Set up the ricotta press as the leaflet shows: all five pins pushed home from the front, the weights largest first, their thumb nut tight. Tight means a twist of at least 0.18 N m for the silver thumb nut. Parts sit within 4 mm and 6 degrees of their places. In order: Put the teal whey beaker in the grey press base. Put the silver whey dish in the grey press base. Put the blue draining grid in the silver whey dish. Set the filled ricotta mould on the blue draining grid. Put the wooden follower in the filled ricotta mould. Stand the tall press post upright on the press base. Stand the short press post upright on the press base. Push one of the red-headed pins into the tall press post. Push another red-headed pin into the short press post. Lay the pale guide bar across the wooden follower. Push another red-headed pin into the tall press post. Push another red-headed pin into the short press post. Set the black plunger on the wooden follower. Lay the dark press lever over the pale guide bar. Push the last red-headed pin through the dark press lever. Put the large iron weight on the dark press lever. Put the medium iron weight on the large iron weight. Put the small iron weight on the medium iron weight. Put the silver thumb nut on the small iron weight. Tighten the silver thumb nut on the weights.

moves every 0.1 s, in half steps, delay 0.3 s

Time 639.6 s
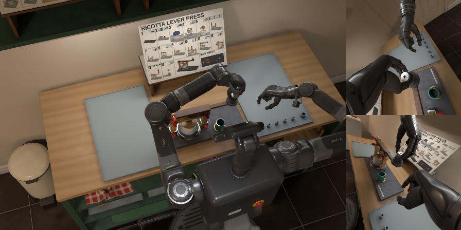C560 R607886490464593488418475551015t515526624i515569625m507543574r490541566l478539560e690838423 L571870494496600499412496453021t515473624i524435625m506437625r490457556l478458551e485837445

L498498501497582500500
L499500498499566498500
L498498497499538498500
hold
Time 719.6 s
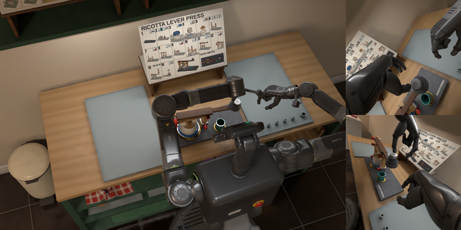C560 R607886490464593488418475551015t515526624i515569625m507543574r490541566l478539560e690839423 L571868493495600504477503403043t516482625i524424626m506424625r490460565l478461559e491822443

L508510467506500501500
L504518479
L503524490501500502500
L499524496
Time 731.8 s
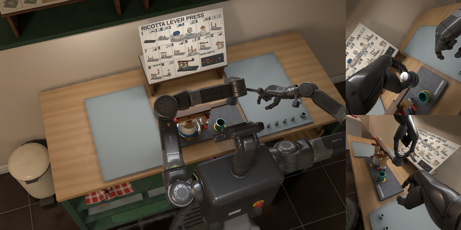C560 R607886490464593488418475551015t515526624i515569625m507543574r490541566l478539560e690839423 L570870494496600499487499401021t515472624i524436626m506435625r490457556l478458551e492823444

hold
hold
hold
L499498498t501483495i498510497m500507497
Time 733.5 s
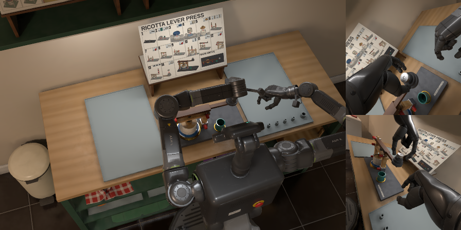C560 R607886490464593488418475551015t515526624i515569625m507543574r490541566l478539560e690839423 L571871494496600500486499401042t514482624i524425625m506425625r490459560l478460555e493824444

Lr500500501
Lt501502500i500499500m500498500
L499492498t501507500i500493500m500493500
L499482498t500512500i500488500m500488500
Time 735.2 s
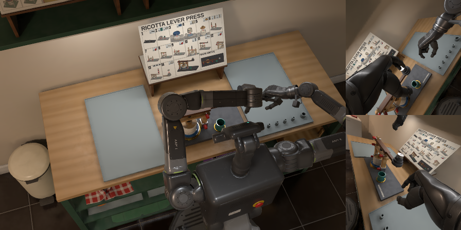C560 R607886489464593488418475551015t515526624i515569625m507543574r490541566l478539560e690839423 L580848466496600500487500401066t515494624i523413625m506413625r490460566l478461560e499793428

hold
hold
hold
hold
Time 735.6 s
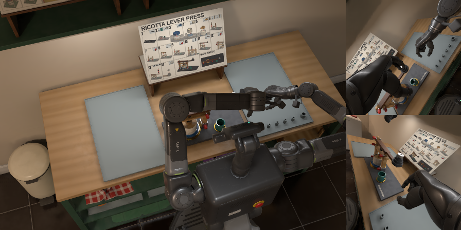C560 R607886489464593488418475551015t515526624i515569625m507543574r490541566l478539560e690839423 L581846463496600500487499401066t515494624i523413625m506413625r490460566l478461560e500790425

hold
hold
hold
hold
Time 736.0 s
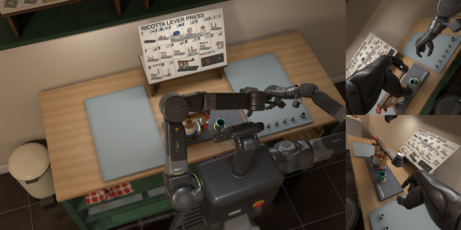C560 R607886490464593488418475551015t515526624i515569625m507543574r490541566l478539560e690839423 L581846463496600500487499401066t515494624i523413625m506413625r490460566l478461560e500790425

L497498500
hold
hold
hold
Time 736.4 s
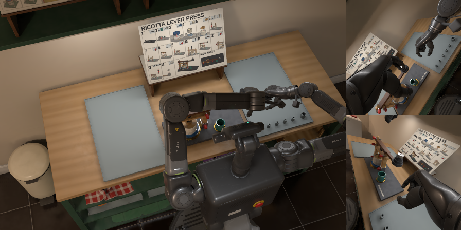C560 R607886490464593488418475551015t515526624i515569625m507543574r490541566l478539560e690839423 L581846463496600500487499401066t515494624i523413625m506413625r490460566l478461560e500790425

done
